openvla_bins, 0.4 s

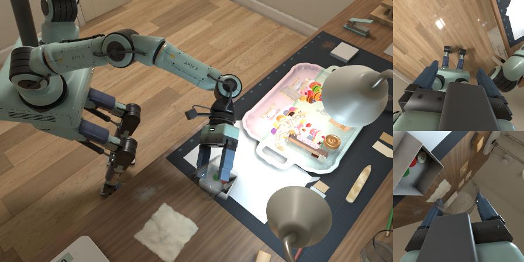R 39 107 795, -19 96 -19, 59 -4 -81, 78. L -128 -443 911, 0 63 78, 2 78 -63, 94. Camera 798, 0 -63 -78

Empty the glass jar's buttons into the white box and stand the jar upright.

134 141 117 165 165 103 185 128 128 128 128 128 128 255
